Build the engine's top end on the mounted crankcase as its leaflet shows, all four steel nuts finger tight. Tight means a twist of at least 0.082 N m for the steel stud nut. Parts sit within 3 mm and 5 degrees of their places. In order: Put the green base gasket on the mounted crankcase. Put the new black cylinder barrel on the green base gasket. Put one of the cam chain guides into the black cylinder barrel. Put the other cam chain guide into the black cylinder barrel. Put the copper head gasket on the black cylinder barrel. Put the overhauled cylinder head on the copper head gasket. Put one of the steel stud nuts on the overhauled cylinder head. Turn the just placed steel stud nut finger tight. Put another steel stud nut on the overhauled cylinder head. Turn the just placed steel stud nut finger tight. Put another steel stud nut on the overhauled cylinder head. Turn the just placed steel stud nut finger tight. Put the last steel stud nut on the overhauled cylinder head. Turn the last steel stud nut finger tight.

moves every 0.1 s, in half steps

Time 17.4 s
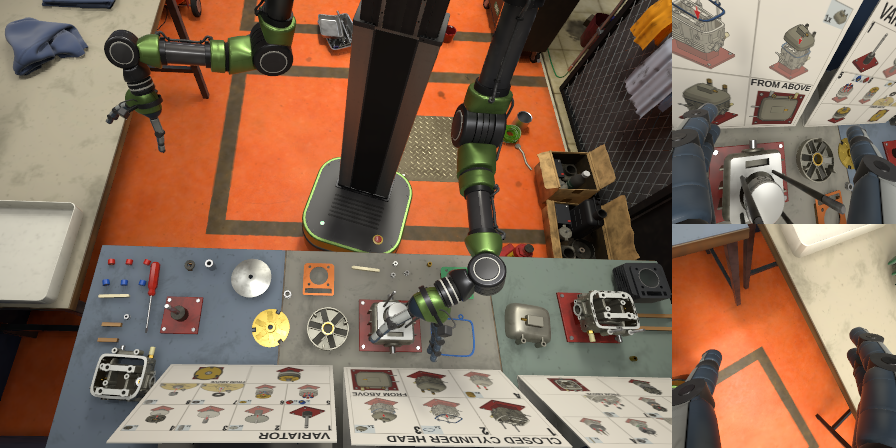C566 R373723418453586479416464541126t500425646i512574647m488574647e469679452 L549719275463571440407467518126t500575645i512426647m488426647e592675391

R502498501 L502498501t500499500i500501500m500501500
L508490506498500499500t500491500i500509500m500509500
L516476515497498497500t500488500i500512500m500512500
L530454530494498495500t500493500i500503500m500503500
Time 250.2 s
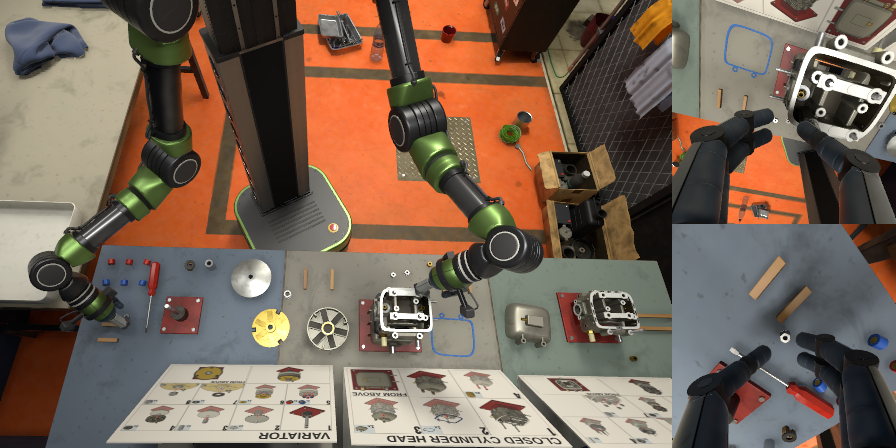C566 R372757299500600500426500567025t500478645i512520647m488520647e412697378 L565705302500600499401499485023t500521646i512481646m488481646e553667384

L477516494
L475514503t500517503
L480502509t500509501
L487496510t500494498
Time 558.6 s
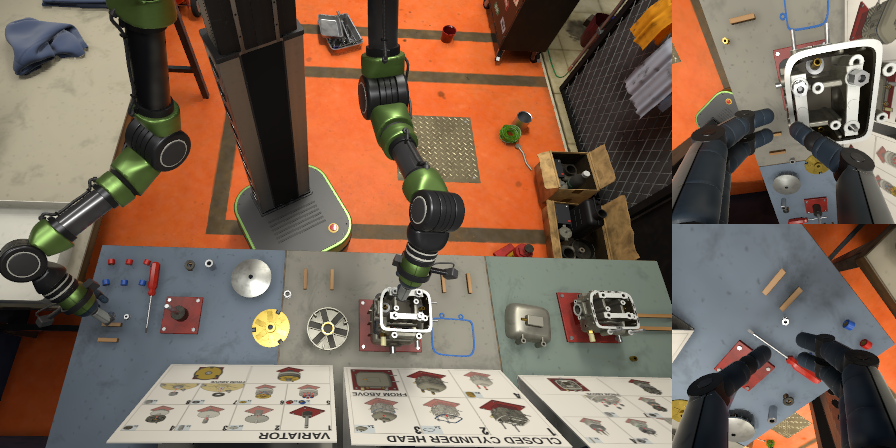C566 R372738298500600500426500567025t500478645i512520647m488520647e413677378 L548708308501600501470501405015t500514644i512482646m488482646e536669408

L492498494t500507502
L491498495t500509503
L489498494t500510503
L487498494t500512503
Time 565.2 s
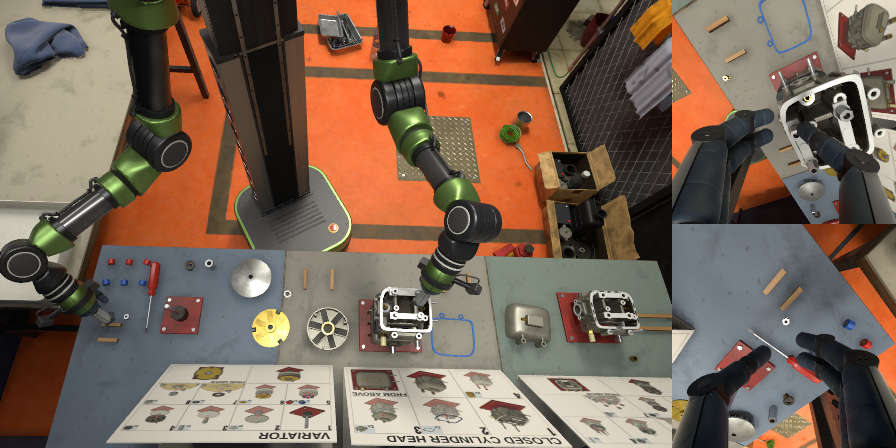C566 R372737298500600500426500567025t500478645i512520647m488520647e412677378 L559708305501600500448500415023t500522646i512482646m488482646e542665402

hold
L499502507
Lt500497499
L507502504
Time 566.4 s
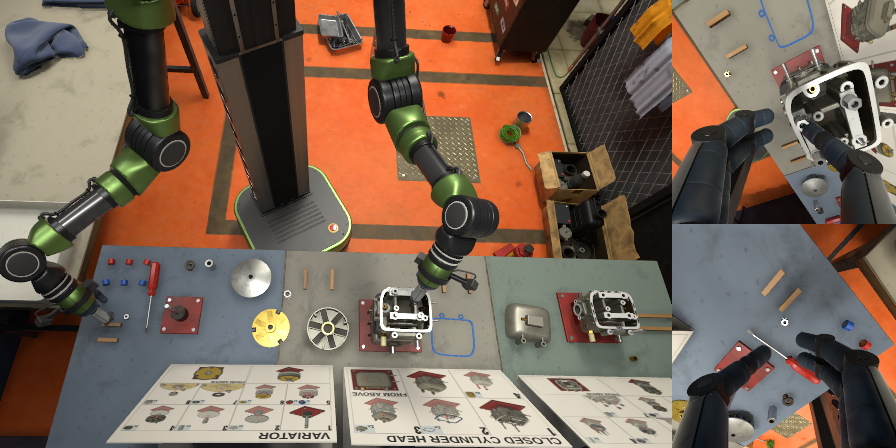C566 R371738299500600500426500567025t500478645i512520647m488520647e413677378 L558708307500600500446500416028t500527647i512482646m488482646e542666404

Lt500487497
Lt500486496
L513498506t500491497
L513500506t500493498
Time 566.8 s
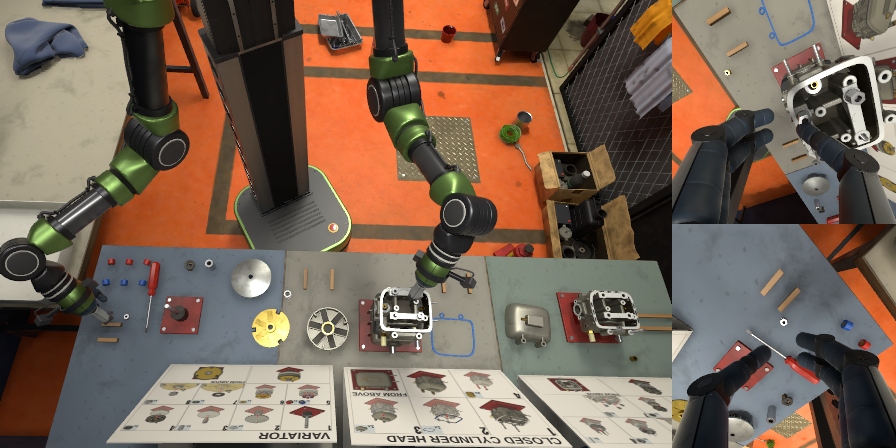C566 R371737299500600500426500568025t500478645i512520647m488520647e413677378 L557707308500600500446500416023t500522646i512482646m488482646e542666404

L514500509
L514498509
Lt500497499
hold
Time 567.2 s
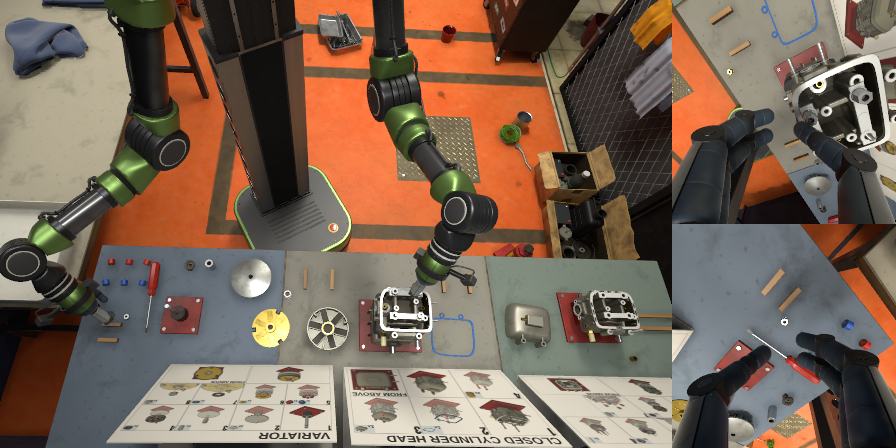C566 R371737299500600500426500567025t500478645i512520647m488520647e413677378 L558708310500600501446501416020t500519645i512482646m488482646e542667405

Lt500498499
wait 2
L513498497t500498500
L514498496
L517498496
L519498492
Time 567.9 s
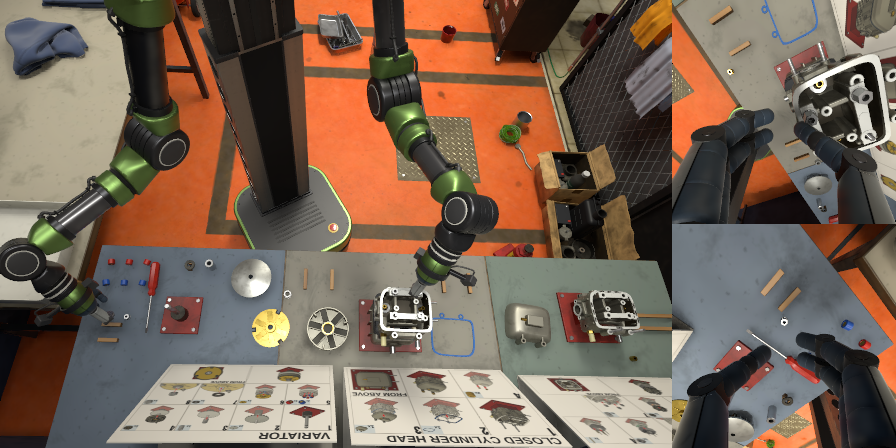C566 R371737299500600500426500567025t500478645i512520647m488520647e413677378 L558708309500600501446501416020t500519645i512482646m488482646e542667405

L519498492498496499500
hold
Lt500499500
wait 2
L520500491t500500499
L523500491
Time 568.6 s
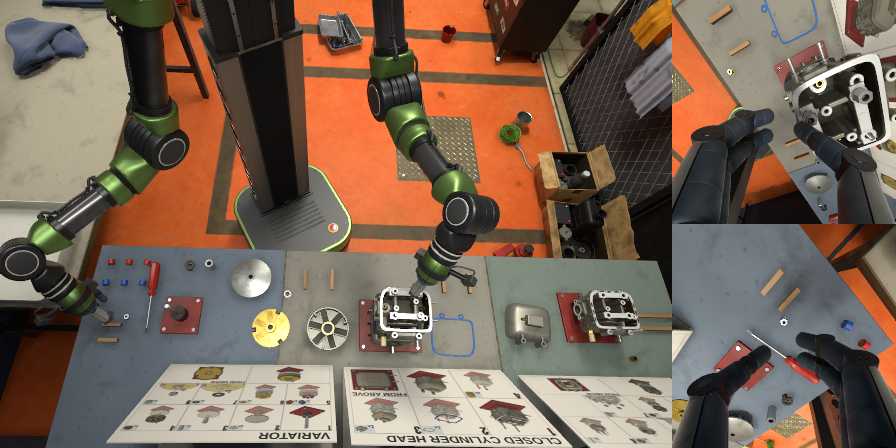C566 R371737299500600500426500567025t500478645i512520647m488520647e413677378 L558708309499600501445501416020t500519646i512482646m488482646e543666404

L526500487
L529498487t500500501
Lt500500501
hold
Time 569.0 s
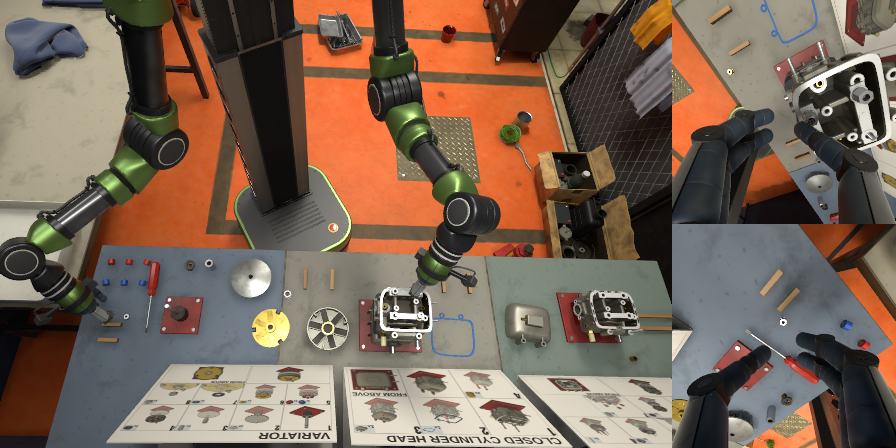C566 R371737299500600500426501567025t500478645i512520647m488520647e413677378 L558708310499600501445501417020t500519645i512482646m488482646e543666404

L527500486
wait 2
L530500488
L533498491
L535498492
hold
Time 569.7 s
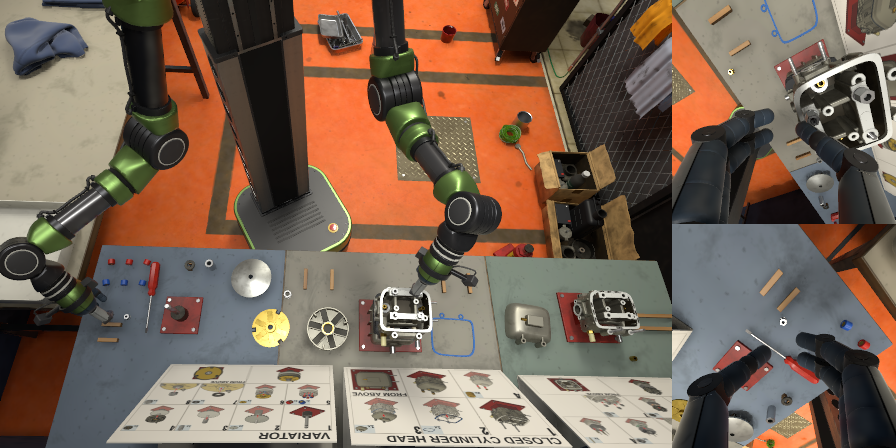C566 R371737299500600500426501567025t500478645i512520647m488520647e413677378 L558707310498600502444500417022t500521646i512482646m488482646e543666404

hold
L531500487
hold
Lt500496499
L533500488
L536498491
L538498492t500495498
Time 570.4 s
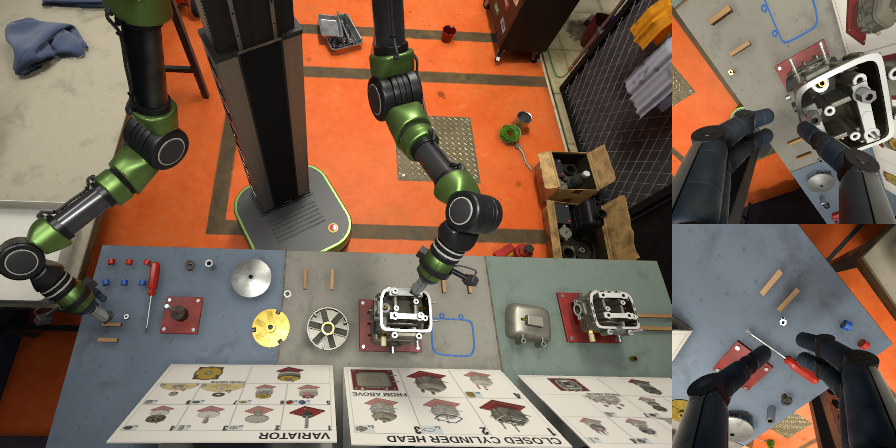C566 R371737299501600500426501567025t500478645i512520647m488520647e413677378 L559707310498600502444500417024t500523646i512482646m488482646e544666404

Lt500494498
Lt500492498
Lt500491497
Lt500490497
Lt500489497
L534498489t500488497
L538498492t500487497
L539496496
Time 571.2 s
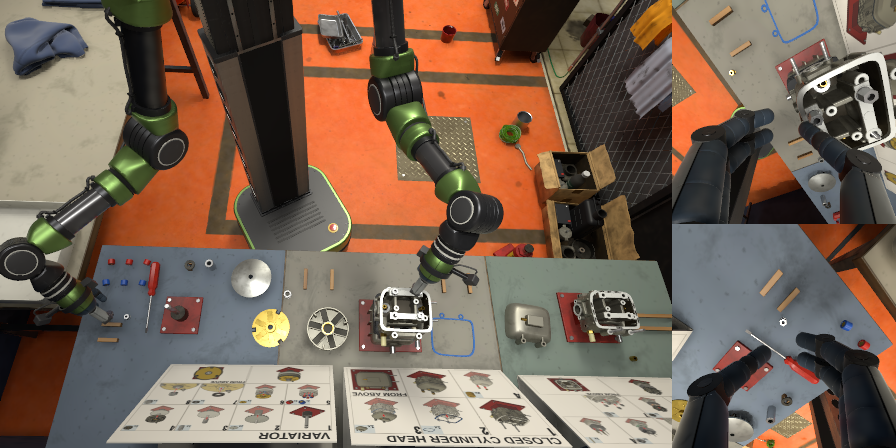C566 R371737299501600500426501567025t500478645i512520647m488520647e413677378 L559707311498600502443500418025t500524646i512482646m488482646e544666404

Lt500486496
hold
Lt500504501
L493496505t500508502
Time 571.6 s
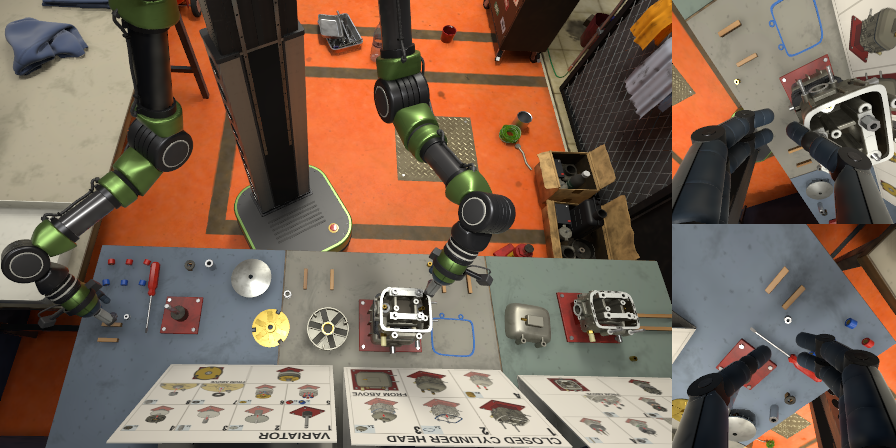C566 R373737298500600500426500567025t500478645i512520647m488520647e413677378 L566708310500600501447500415013t500512643i512482646m488482646e545666405

L489494507
Lt500504501
Lt500502501
hold
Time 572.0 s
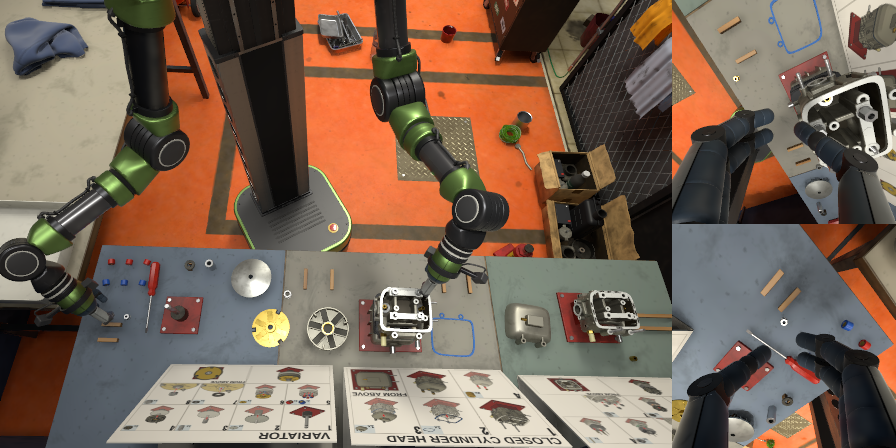C566 R371738299500600500426500567025t500478645i512520647m488520647e412677378 L563707310500600500447501415020t500519645i512482646m488482646e544667405

L506502499
hold
hold
hold
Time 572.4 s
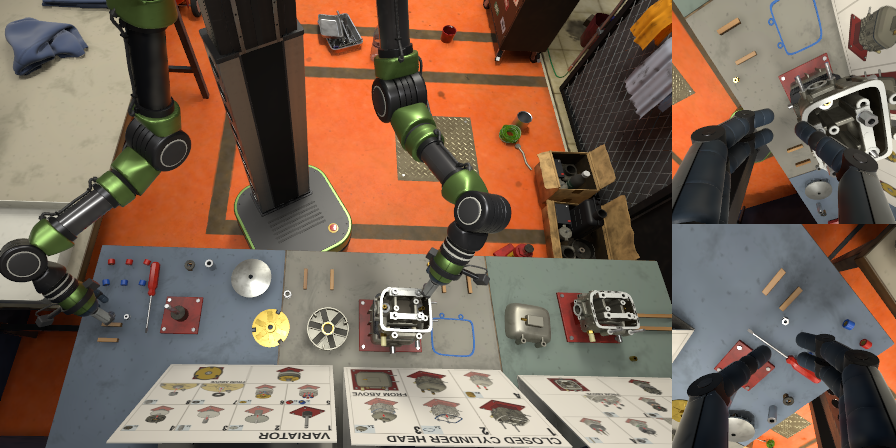C566 R372737299500600500426500567025t500478645i512520647m488520647e412677378 L564708310500600501447501415021t500520646i512482646m488482646e544666405

L497482503
L497468500
L487468484500498500500
L474480471500494500500
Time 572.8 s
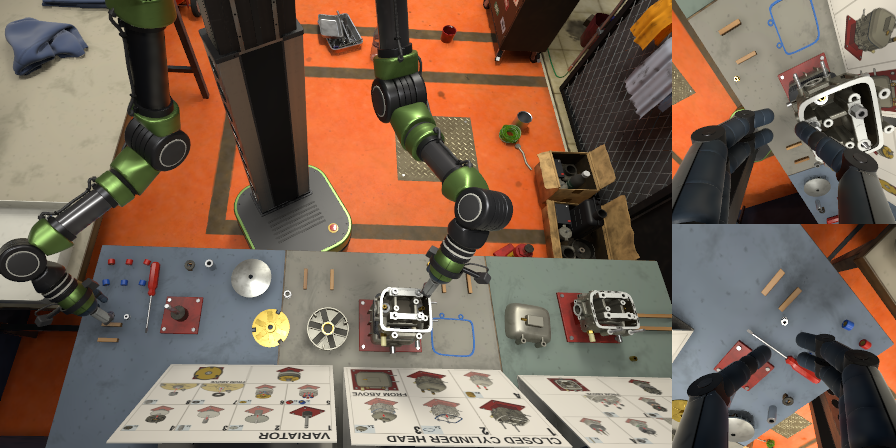C566 R371737299500600500426500567025t500478645i512520647m488520647e412677378 L563704309500600500447500415021t500520646i512482646m488482646e544666403

L467492465500494500500
L470498467500494500500
L478498479
L491500492
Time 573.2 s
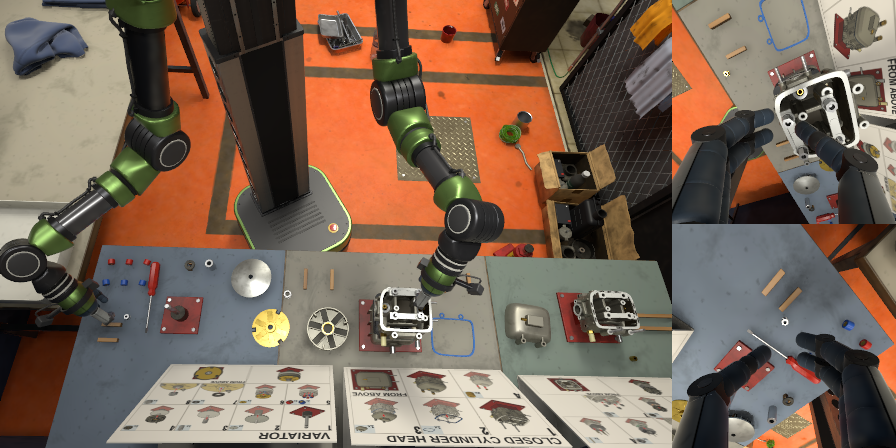C566 R371737299500600500426500567025t500478645i512520647m488520647e412677378 L558703303500600501450501413021t500520646i512482646m488482646e543663399

hold
hold
hold
hold
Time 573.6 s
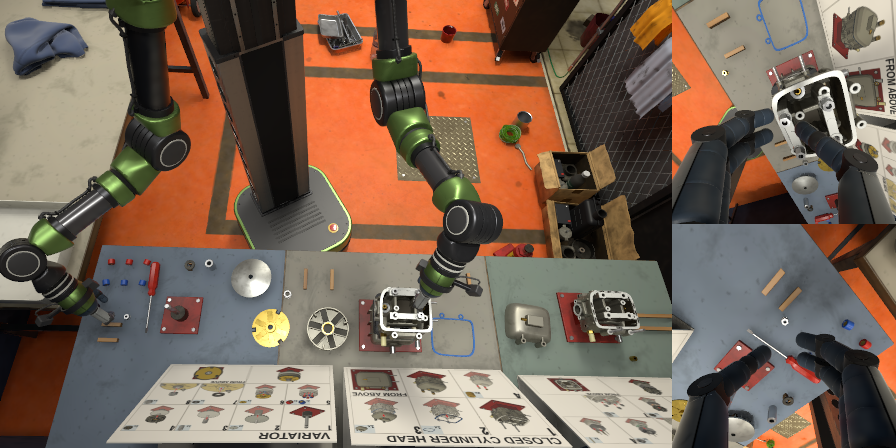C566 R371737299500600500426500567025t500478645i512520647m488520647e412677378 L557703302500600501450501413021t500520646i512482646m488482646e542663399

L500498503
hold
L499496504
hold
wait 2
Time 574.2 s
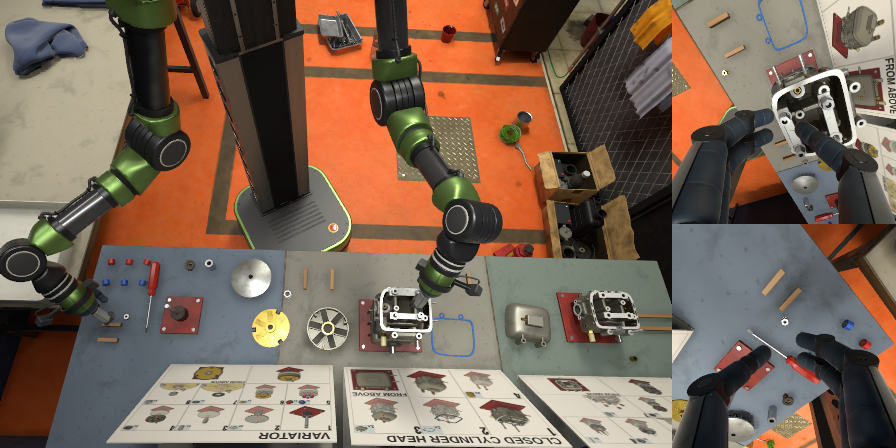C566 R371737299500600500426500567025t500478645i512520647m488520647e412677378 L557703302500600501450501413021t500520646i512482646m488482646e542663399

R502514504 L507484514496500499500
R503532505 L517468527491500498500
R505560507 L533452548484502494500
R506578508 L550448565478504492500
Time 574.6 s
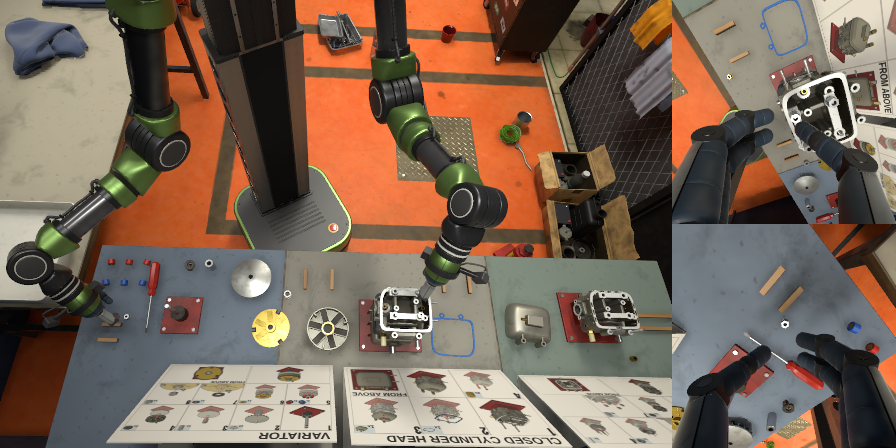C566 R372744299500600500426500568025t500478645i512520647m488520647e412677378 L561697307503600494450496414021t500520646i512482646m488482646e543666403

R506588508 L571458574476510488500
R505584507 L586474578479514485500
R503568505 L597488577481516482500
R502550504 L600494577481518482500
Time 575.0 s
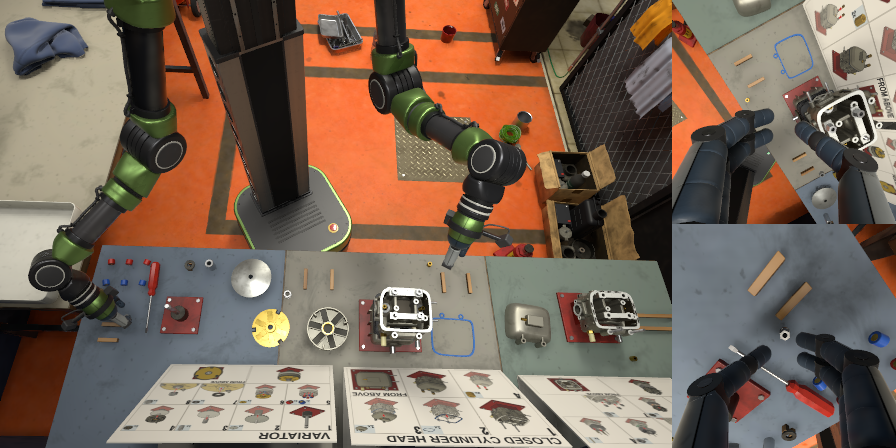C566 R372758300500600500426500567025t500478645i512520647m488520647e411676376 L575693320510597480442490419021t500520646i512482646m488482646e544672415

R503528503 L600496574481518482500
L594496572483518483500
L576496559486514486500
R500498503 L554496544490510490500
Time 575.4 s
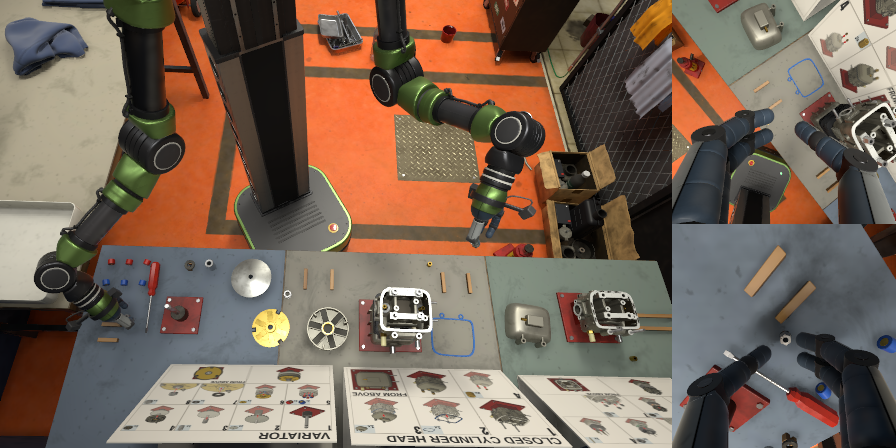C566 R373761300500600500426500567025t500478645i512520647m488520647e410676375 L591692331517594469434488426021t500520646i512482646m488482646e546675425

L531498525
hold
L505500504
hold
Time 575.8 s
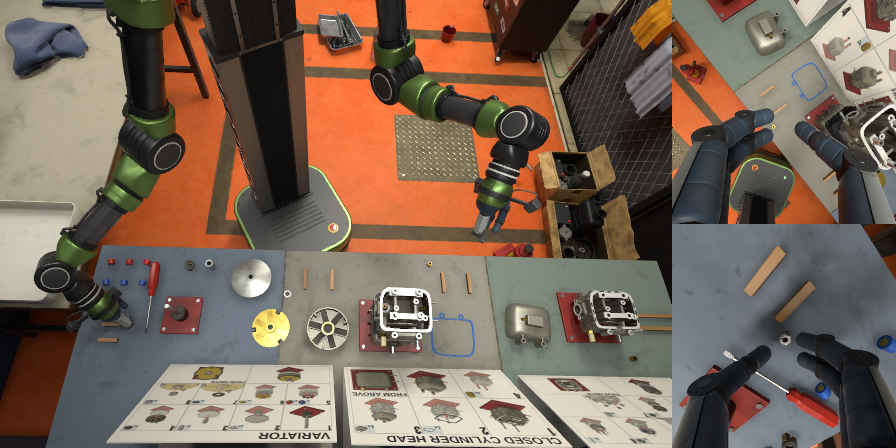C566 R373761300500600500426500567025t500478645i512520647m488520647e410676375 L593692332518593468432488427021t500520646i512482646m488482646e547675427

hold
hold
R499500502
R498504499
R498508496502498501500
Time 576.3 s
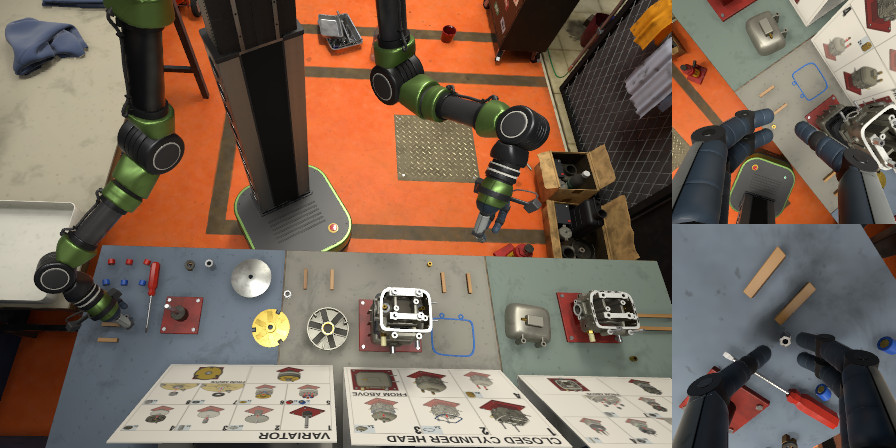C566 R372761300500600500426500567025t500478645i512520647m488520647e410675375 L593692333518593468432488427021t500520646i512482646m488482646e547675427

R500510497
R500510497
R500510500500498500500
R500510500
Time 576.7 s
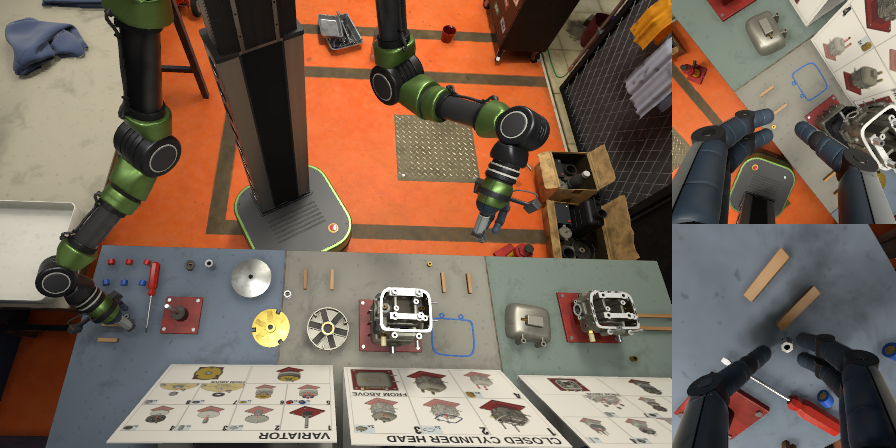C566 R372764299500600501425499566025t500478645i512520647m488520647e409675373 L593692332518593468432488427021t500520646i512482646m488482646e547675427

R500510503
R500510503
R500512503
R502512501
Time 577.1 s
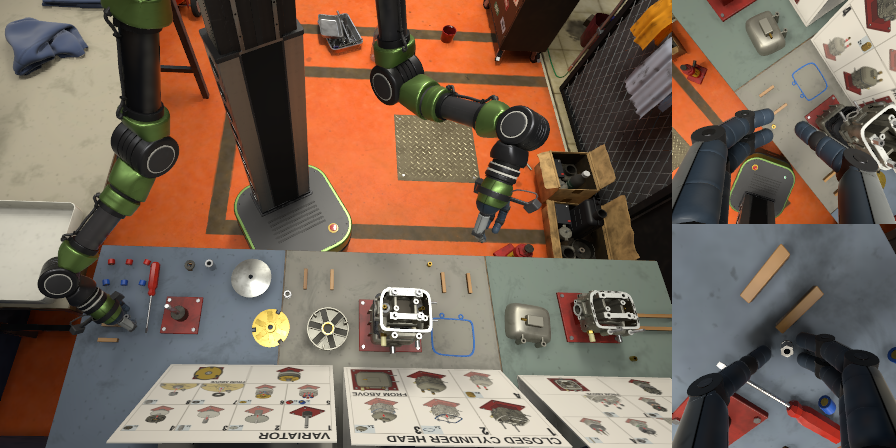C566 R372766299500600501425499566025t500479645i512520647m488520647e408674372 L593692333518593468432488427021t500520646i512482646m488482646e547675427

R502510501
R500498503
hold
Rt500499501
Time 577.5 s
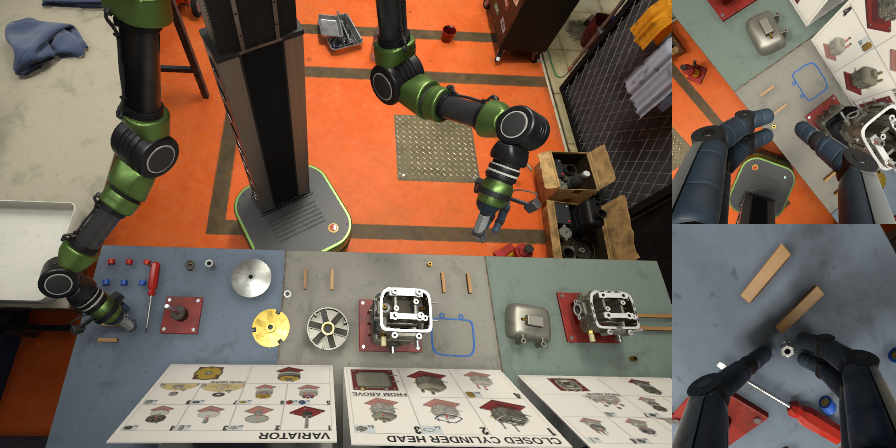C566 R372766299500600501425499566025t500479645i512521647m488521647e408674372 L593692333518593468432488427021t500520646i512482646m488482646e547675427

hold
Rt500498501
hold
Rt500505500i500495500m500495500
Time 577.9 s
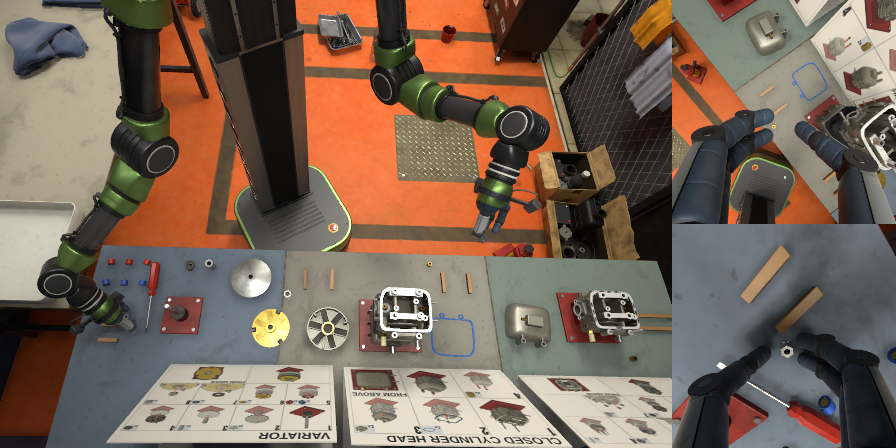C566 R372766299500600501425499566025t500478646i512521647m488521647e408674372 L593692333518593468432488427021t500520646i512482646m488482646e547675427

Rt500506500
Ri500495500m500494500
Rt500506500i500495500m500494500
Rt500506500i500495500m500494500
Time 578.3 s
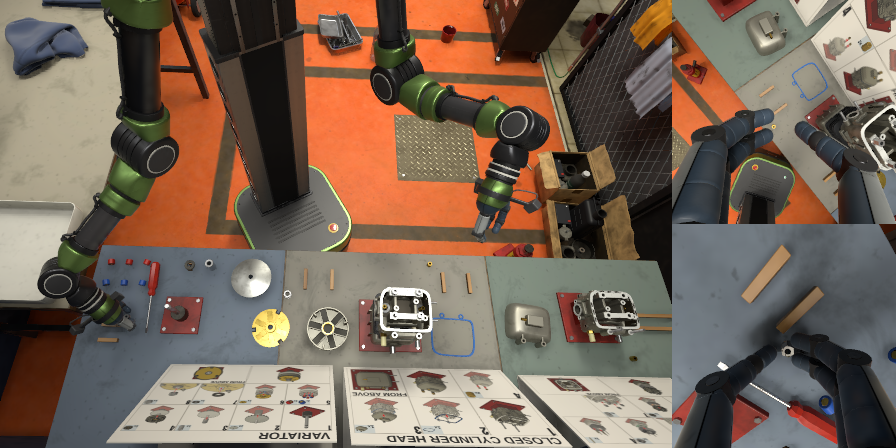C566 R372766299500600501425499566012t500485646i512514647m488514647e408674372 L593692333518593468432488427021t500520646i512482646m488482646e547675427

Rt500506500i500495500m500494500
Rt500506500i500495500m500494500
Rt500506500i500495500m500494500
Rt500501500i500494500m500494500
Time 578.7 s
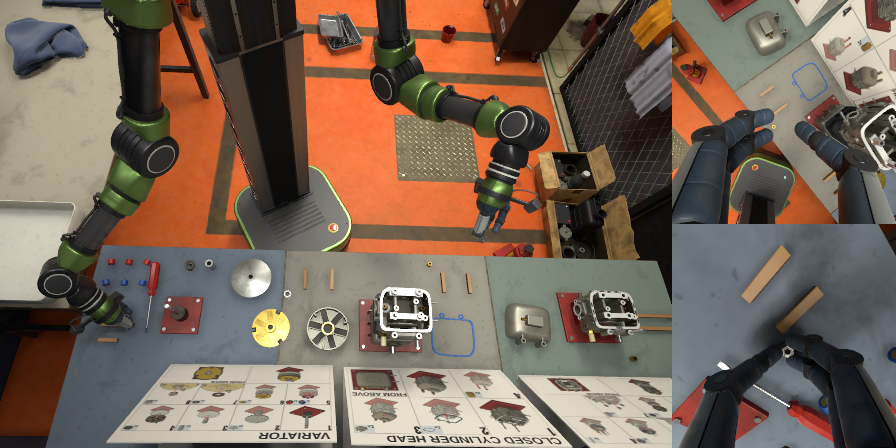C566 R372765299500600501425500566002t500490646i512510647m488508648e408674372 L593692333518593468432488427021t500520646i512482646m488482646e547675427

Rt500503498i500498498m500497498
Rt500507496i500496497m500496497
Rt500509496i500496497m500495497
Ri500495498
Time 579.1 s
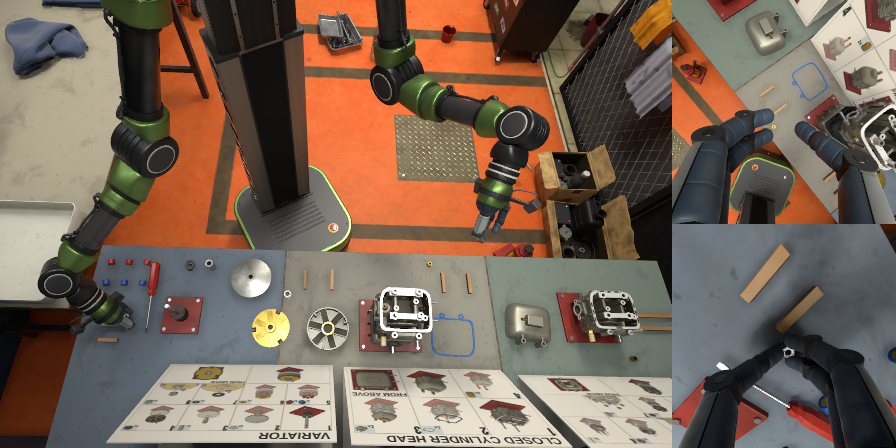C566 R372766299500600501425499566000t500492645i512510646m488508647e408674372 L593692332518593468432488427021t500520646i512482646m488482646e547675427

hold
R502500501
hold
hold
R500500503
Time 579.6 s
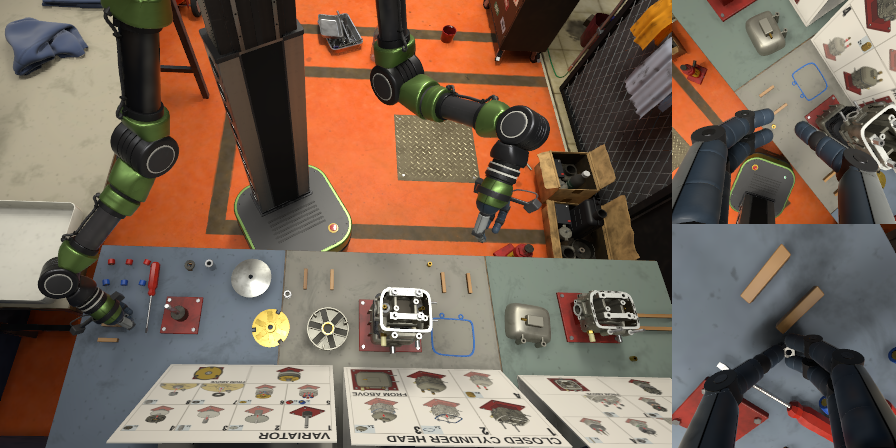C566 R372766299500600501425499566000t500492645i512510646m488508647e408674372 L593692333518593468432488427021t500520646i512482646m488482646e547675427

hold
hold
R500492503
R500486503
R500478503
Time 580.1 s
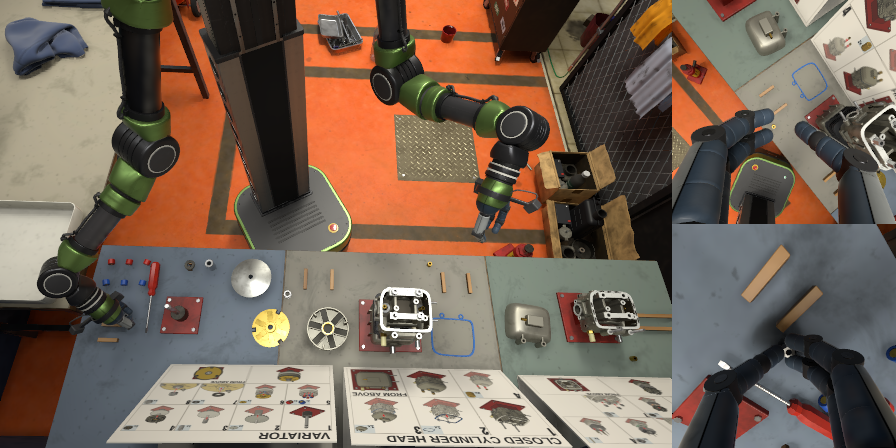C566 R372765299500600501425499566000t500492645i512510646m488508647e408674372 L593692332518593468432488427021t500520646i512482646m488482646e547675427

R500474503
R502474501
R500478500
hold
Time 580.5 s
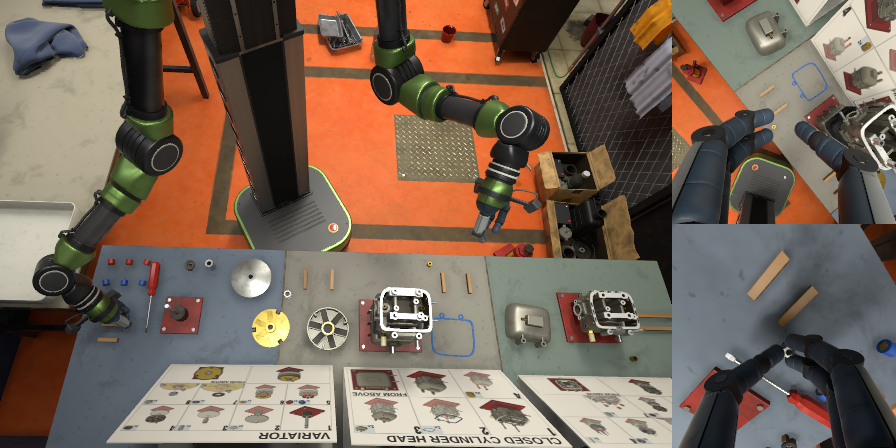C566 R372761299500600501425499566000t500492645i512510646m488508647e409675374 L593692333518593468432488427021t500520646i512482646m488482646e547675427

hold
hold
R502482504497498500500
R506464508495494503500
R512440510489490507500
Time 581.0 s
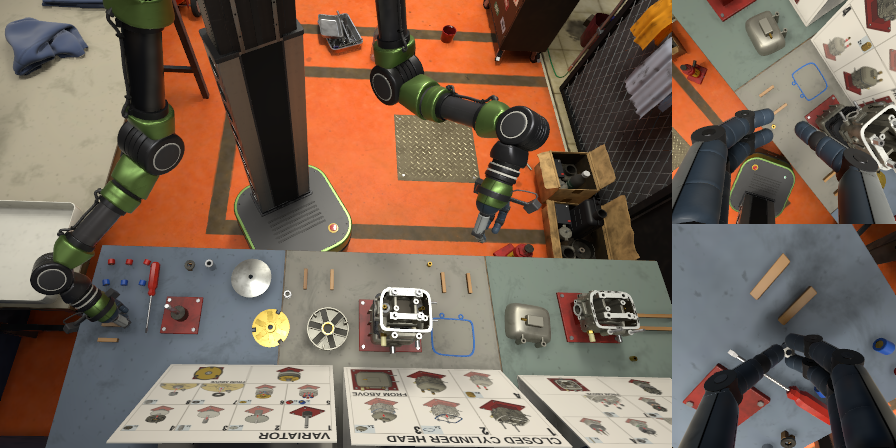C566 R372758299499600499424500565000t500492645i512510646m488508647e411676375 L593692332518593468432488427021t500520646i512482646m488482646e547675427

R518418512487486510500
R527394517483482512500
R540376520480476512500
R565374522478470511500t500505498i500494498m500494497
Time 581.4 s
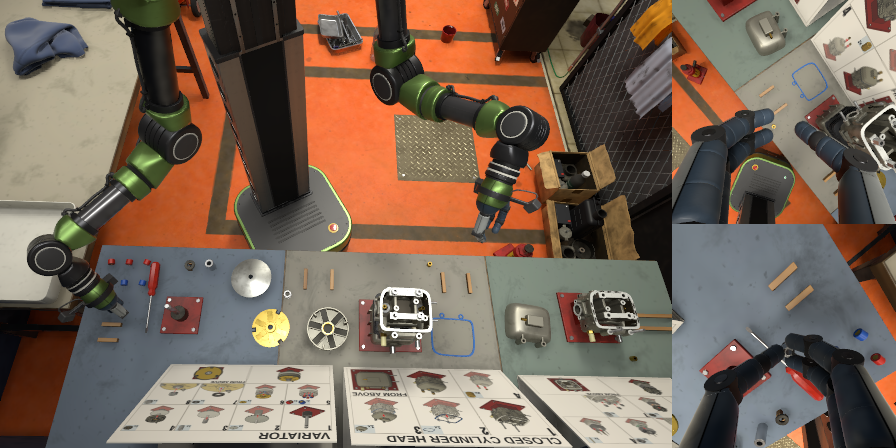C566 R376742301493599489418501557000t500492645i512510646m488508647e419679385 L593692333518593468432488427021t500520646i512482646m488482646e547675427

R589380521480464509500
R618396520482460506500
R640412519485458503500
R653426519489458501500
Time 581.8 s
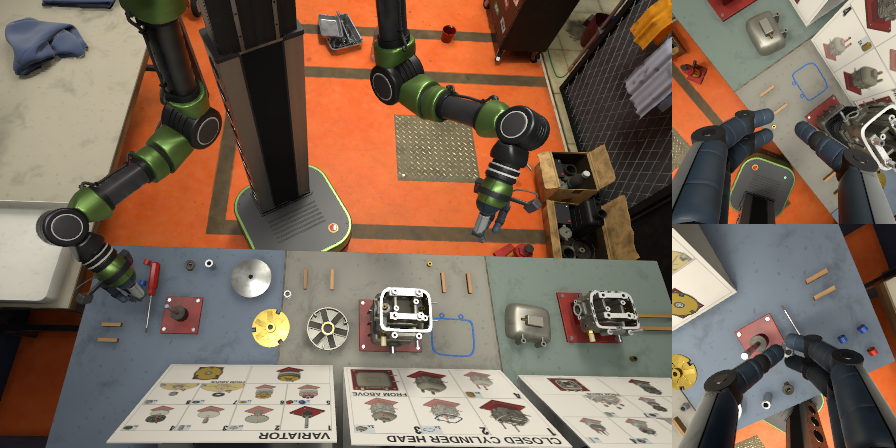C566 R395723304492597476407502538000t500492645i512509646m488507646e428681396 L593692333518593468432488427021t500520646i512482646m488482646e547675427

R658432518489456501500
R659434517488456498500
R659438517488456498500
R660442513491454498500
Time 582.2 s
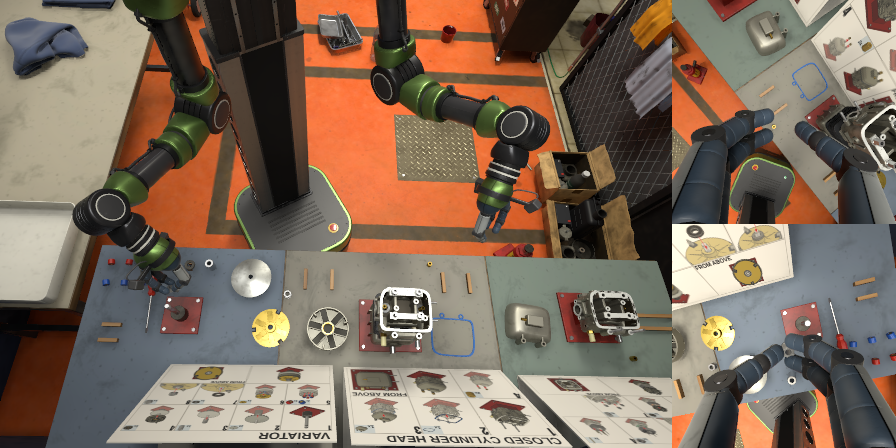C566 R422711306498595469401502513000t500492645i512509646m488507646e432681405 L594692333518593468432488427021t500520646i512482646m488482646e547675427

R660446507493454499500
R662452498494452501500
R661458493499452502500
R661466487500452503500
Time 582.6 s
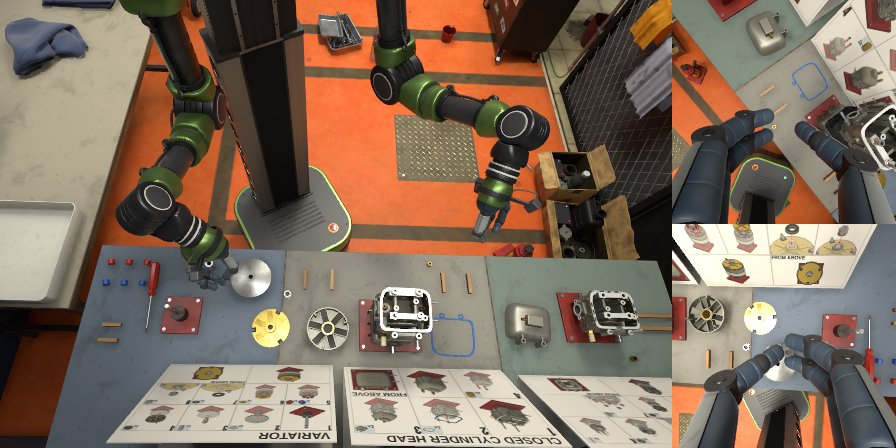C566 R450703307506594466401501485000t500492645i512509646m488507646e430681404 L593692333518593468432488427021t500520646i512482646m488482646e547675427

R659472483502452504500
R658476477505452504500
R657478473505452504500
R655480472506452505500
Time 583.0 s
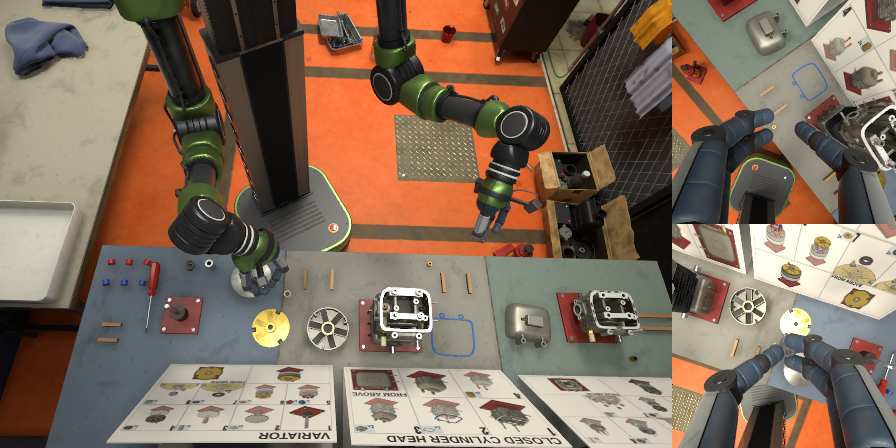C566 R477699303511595470409498458000t500492645i512509646m488507646e433680389 L593692333518593468432488427021t500520646i512482646m488482646e547675427

R655482472506452505500
R655482472508452506500
R652484472508454506500
R645488474509456508500
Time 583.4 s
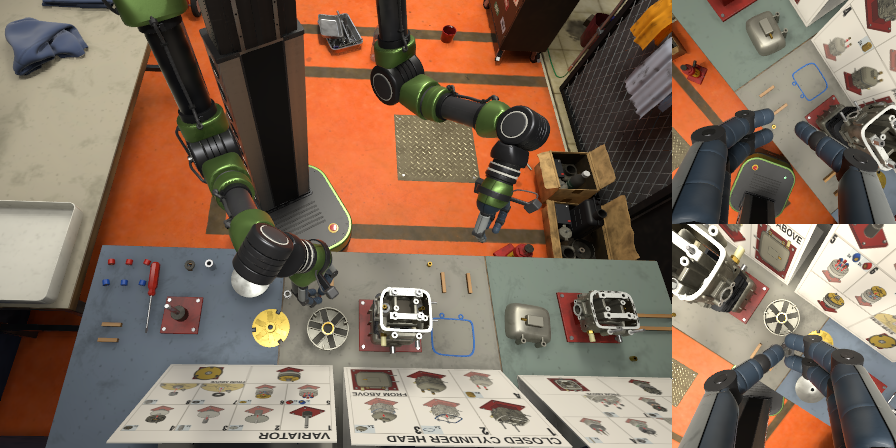C566 R504696298514597478425496435000t500492645i512509646m488507646e445675370 L594692333518593468432488427021t500520646i512482646m488482646e547675427

R637494475512460510500
R626502476515464513500
R616508479517470514500
R606512478516474515500
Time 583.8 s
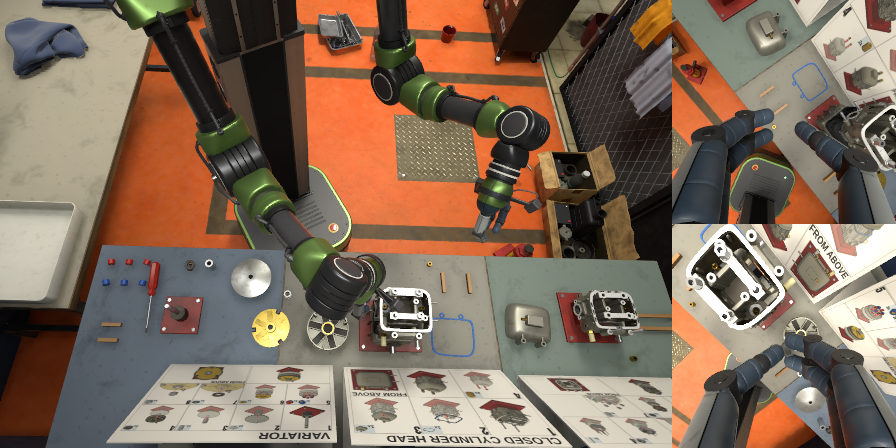C566 R527697294510599490441498419000t500492645i512509646m488507646e462663354 L594692333518593468432488427021t500520646i512482646m488482646e547675427

R599516480516476515500i500493497m500496498
R581520483514480514500
R562524491511484512500
R534528497
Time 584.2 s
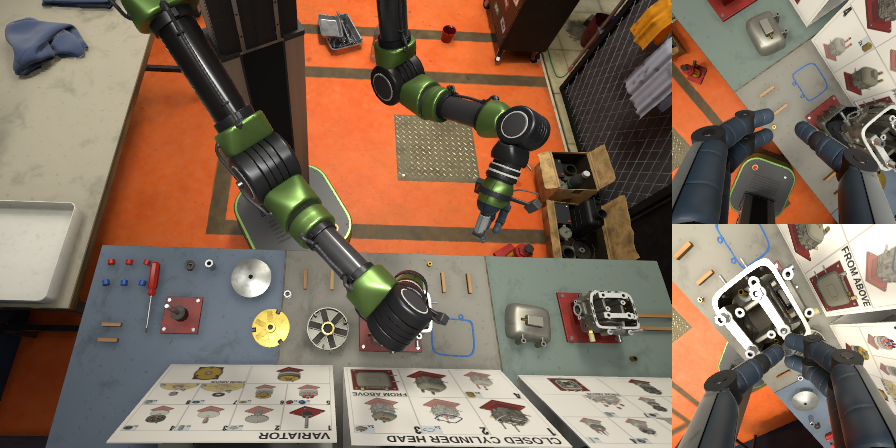C566 R542701291501600500452500412000t500492645i512509646m488507646e477645343 L594692333518593468432488427021t500520646i512482646m488482646e546675427

R513526500
hold
R496508502
hold
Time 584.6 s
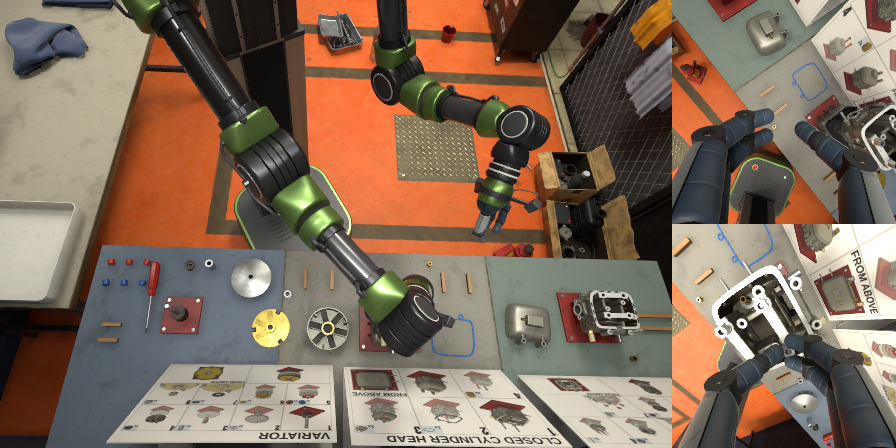C566 R544704291500600500454500411000t500492645i512509646m488507646e480641341 L594692333518593468432488427021t500520646i512482646m488482646e546675427

R497500503
R497498503
hold
hold
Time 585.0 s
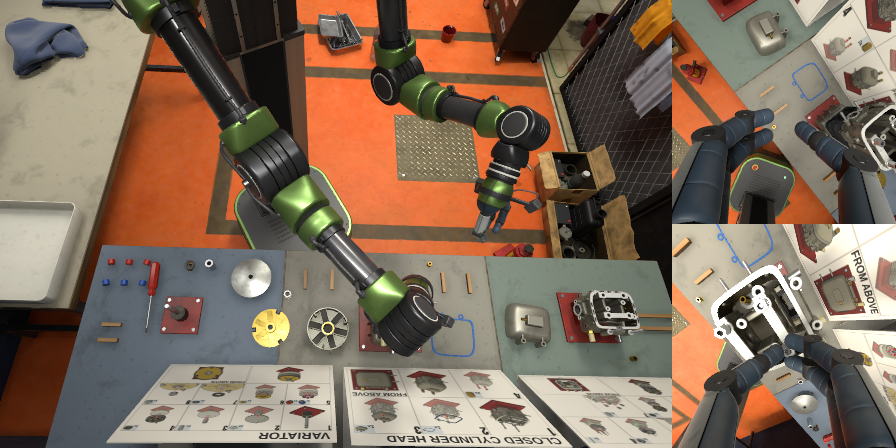C566 R544704291500600500453500411000t500492645i512509646m488507646e479642341 L594692333518593468432488427021t500520646i512482646m488482646e546675427

R496498502
R493500502
R493504502
R493506502
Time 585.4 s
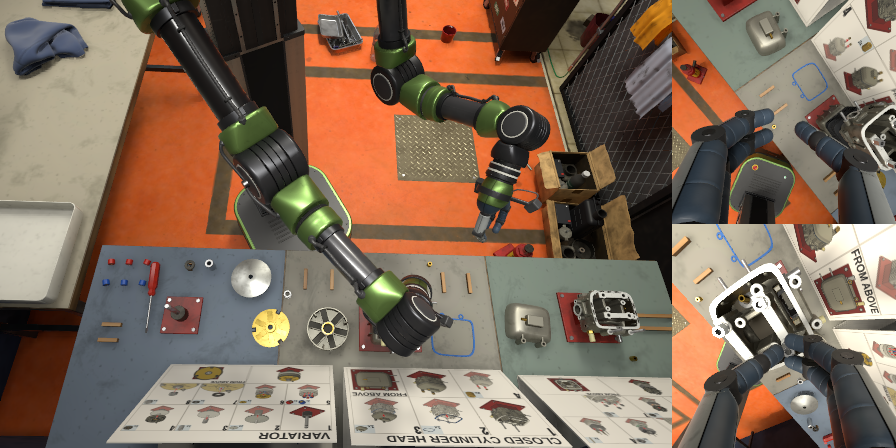C566 R544705291500600500453500411000t500492645i512509646m488507646e479642341 L594692333518593468432488427021t500520646i512482646m488482646e546675427

R496506502
R497506503
R499504502
R497502503
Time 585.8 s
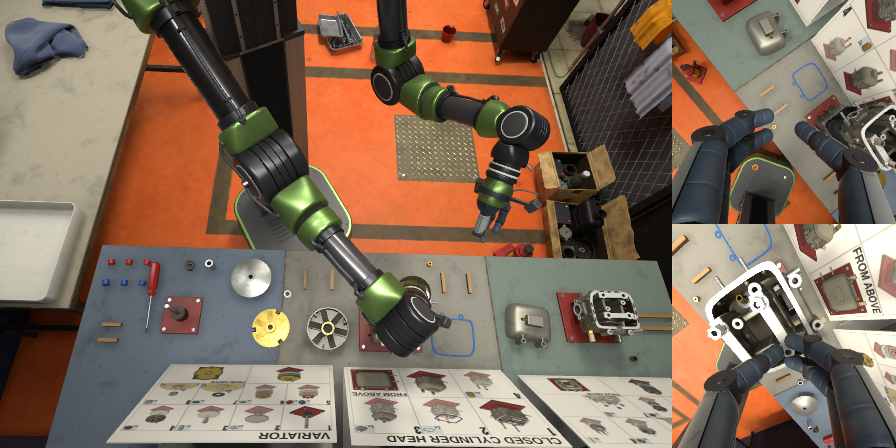C566 R543706291500600500453500411000t500492645i512509646m488507646e479642341 L594692333518593468432488427021t500520646i512482646m488482646e546675427

hold
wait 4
R496500505
hold
hold
